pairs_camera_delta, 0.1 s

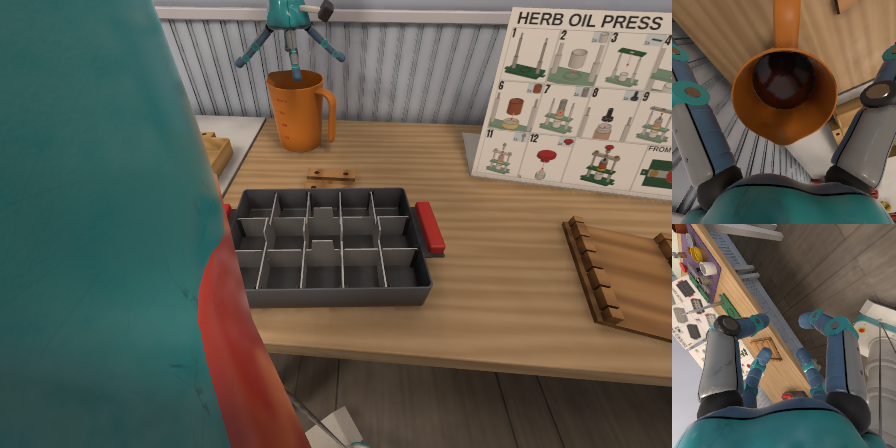R 460 250 -121, 42 29 86, -91 18 38, 47, tips 0 -30 124, 30 0 124, 0 30 123, -30 0 123. L -89 -317 572, 0 70 71, 20 70 -68, 126, tips 0 104 100, 103 0 101, 0 -102 103, -103 0 101. Base. Head 58 46. Camera 353, 0 -69 -72

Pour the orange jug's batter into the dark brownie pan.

R: position x=+0 y=+0 z=+0 grip=+1 index index_x=+0 index_y=+0 index_z=+0 middle middle_x=+0 middle_y=+0 middle_z=-1 ring ring_x=-1 ring_y=+0 ring_z=+0 | L: position x=+0 y=+16 z=+14 rotation rx=+0.1 ry=-0.3 rz=-0.3 thumb thumb_x=+0 thumb_y=+0 thumb_z=-1 index index_x=+2 index_y=+0 index_z=-3 middle middle_x=+0 middle_y=-3 middle_z=-4 ring ring_x=-2 ring_y=+0 ring_z=-3 | base forward=+0 left=+0 turn_left=+0.0 | head pan=-0.1 tilt=+0.0
